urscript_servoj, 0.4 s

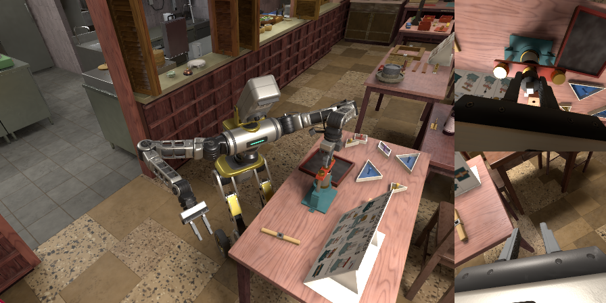R joints 71 113 -77 131 -101 33 17, 393 -403 114, 76 13 -64, 17 -99 0, 38. L joints 121 49 -90 107 -63 106 -96, 376 204 240, -1 1 -100, -38 92 1, 31. Torso joints 298. Base. Camera 1043 -550 1009, -74 31 -60, 42 90 -6
servoj([1.2329, 1.9677, -1.3370, 2.2911, -1.7602, 0.5720, 0.3006]) # right
rq_move(167) # right
servoj([2.1137, 0.8606, -1.5746, 1.8607, -1.1003, 1.8587, -1.6815]) # left
rq_move(183) # left
set_torso([0.298])
set_base([0.000, 0.000, 0.0000])

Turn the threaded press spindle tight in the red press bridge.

servoj([1.2327, 1.9665, -1.3373, 2.2916, -1.7635, 0.5723, 0.3036]) # right
servoj([2.0776, 0.8720, -1.5313, 1.8729, -1.1266, 1.8701, -2.5639]) # left
rq_move(253) # left
set_base([0.000, 0.000, 0.0002])
